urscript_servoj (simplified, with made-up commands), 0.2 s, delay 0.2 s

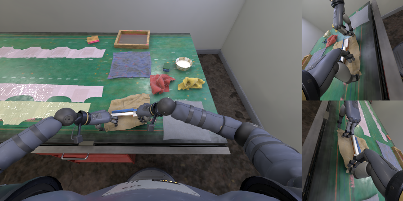R joints 40 25 -71 106 40 -59 11, 419 39 891, -1 0 -100, 47 88 0, 0, tips 17 42 122, 25 52 126, 5 40 122, -10 43 56, -22 41 51. L joints 3 60 -31 115 75 -45 -38, 386 225 882, 3 -6 -100, -45 89 -7, 50, tips 15 -14 125, 24 -79 125, 6 -79 126, -10 -40 66, -22 -39 59. Torso joints 804. Base. Head 0 55. Camera 122 0 1504, 57 0 -82, 0 -100 0
right: servoj([0.6932, 0.4420, -1.2453, 1.8530, 0.6939, -1.0276, 0.1855])
right: rq_move(255)
right: set_thumb([0.017, 0.042, 0.122])
right: set_index([0.025, 0.052, 0.126])
right: set_middle([0.005, 0.040, 0.122])
right: set_ring([-0.010, 0.043, 0.056])
right: set_little([-0.022, 0.041, 0.051])
left: servoj([0.0455, 1.0549, -0.5407, 2.0041, 1.3075, -0.7913, -0.6552])
left: rq_move(123)
left: set_thumb([0.015, -0.014, 0.125])
left: set_index([0.024, -0.079, 0.125])
left: set_middle([0.006, -0.079, 0.126])
left: set_ring([-0.010, -0.040, 0.066])
left: set_little([-0.022, -0.039, 0.059])
set_torso([0.804])
set_base([0.000, 0.000, 0.0000])
set_head([0.0006, 0.9602])

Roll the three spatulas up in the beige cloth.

right: set_thumb([0.017, 0.056, 0.116])
right: set_index([0.021, 0.041, 0.121])
right: set_middle([0.005, 0.037, 0.120])
right: set_ring([-0.010, 0.044, 0.055])
left: servoj([0.0875, 1.0421, -0.5670, 1.9803, 1.3728, -0.8472, -0.7741])
left: set_little([-0.021, -0.039, 0.059])
set_base([0.000, 0.000, -0.0001])
